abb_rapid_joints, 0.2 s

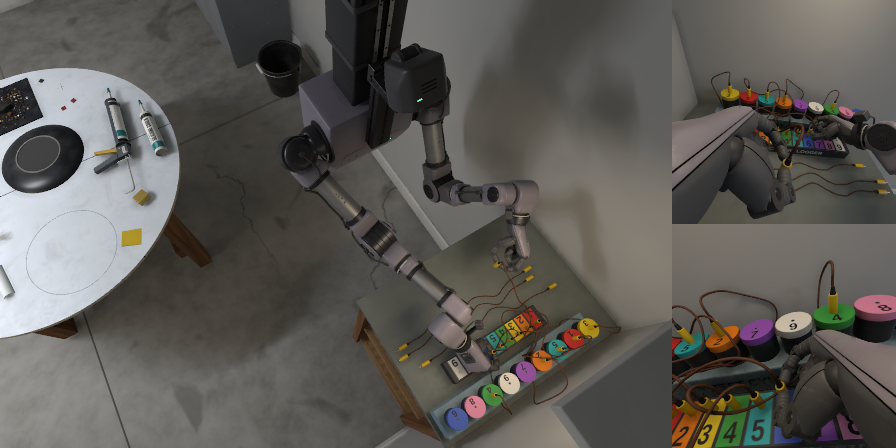R joints 52 -18 42 9 -46 41, 763 26 66, 13 72 -68, 96 -27 -11, 0, tips 15 36 109, 22 56 110, 5 46 62, -12 43 55, -28 40 51. L joints 29 -4 120 22 -103 47, 561 145 204, 9 -70 -71, -96 -24 12, 0, tips 15 -35 108, 22 -56 109, 5 -45 63, -12 -43 56, -28 -40 51. Torso joints 513. Base. Camera 626 -436 1367, -33 19 -92, 51 86 -1
T_ROB_R: MoveAbsJ [52.5,-18.0,41.6,9.2,-45.9,40.7], vmax, fine, tool0;
T_ROB_R: g_MoveTo 0.3;
T_ROB_R: Set_thumb [15.5,35.6,108.7];
T_ROB_R: Set_index [21.7,56.4,110.0];
T_ROB_R: Set_middle [5.0,45.5,62.0];
T_ROB_R: Set_ring [-11.8,42.9,55.4];
T_ROB_R: Set_little [-27.7,40.0,50.6];
T_ROB_L: MoveAbsJ [29.0,-3.6,120.0,21.6,-102.9,46.6], vmax, fine, tool0;
T_ROB_L: g_MoveTo 0.3;
T_ROB_L: Set_thumb [15.2,-35.1,108.3];
T_ROB_L: Set_index [21.7,-56.1,109.5];
T_ROB_L: Set_middle [5.0,-44.8,62.6];
T_ROB_L: Set_ring [-11.8,-43.1,55.8];
T_ROB_L: Set_little [-27.7,-40.1,50.7];
Set_torso [513.2];
Set_base [0.0,0.0,0.0];

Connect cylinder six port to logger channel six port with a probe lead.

T_ROB_R: MoveAbsJ [52.2,-18.0,41.9,9.2,-45.8,40.6], vmax, fine, tool0;
T_ROB_R: g_MoveTo 0.0;
T_ROB_R: Set_thumb [17.4,43.8,104.7];
T_ROB_R: Set_index [20.7,48.4,105.0];
T_ROB_R: Set_middle [5.0,45.5,61.9];
T_ROB_R: Set_ring [-11.6,42.2,55.9];
T_ROB_R: Set_little [-27.4,39.7,51.0];
T_ROB_L: g_MoveTo 0.0;
T_ROB_L: Set_thumb [16.9,-43.0,104.4];
T_ROB_L: Set_index [20.7,-48.2,104.7];
T_ROB_L: Set_middle [5.0,-44.6,63.2];
T_ROB_L: Set_ring [-11.7,-43.2,55.9];
T_ROB_L: Set_little [-27.4,-39.8,51.1];
Set_base [-0.1,0.0,0.0];
